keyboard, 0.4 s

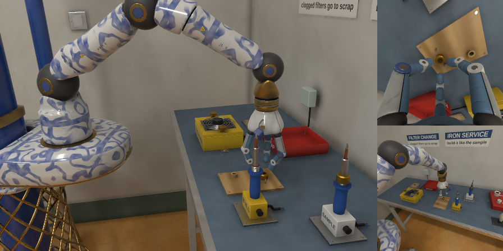R 181 417 805, -1 100 0, -61 0 79, 34, tips 0 -25 146, 21 13 147, -21 12 147. Base. Camera 474, -2 35 94, 100 5 0

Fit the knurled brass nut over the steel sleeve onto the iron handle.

> f13 x1
